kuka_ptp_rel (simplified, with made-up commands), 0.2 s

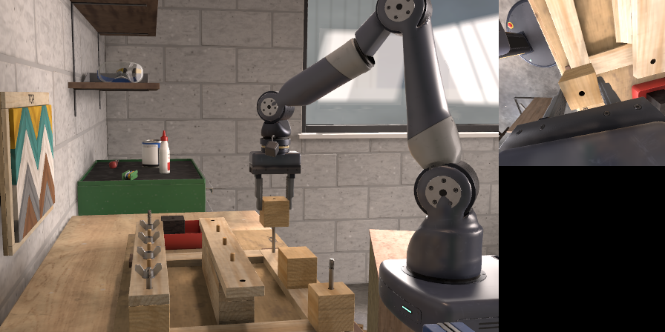R joints 35 20 100 0 59 -125, 365 -217 153, 0 -1 -100, 100 0 0, 58. Torso joints 545. Base. Camera 634 1034 403, -16 -98 -13, -99 17 1

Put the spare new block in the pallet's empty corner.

PTP_REL {A1 -0.08, A2 2.75, A3 1.84, A4 -0.02, A5 -4.59, A6 0.11}
GRIP(45.5)
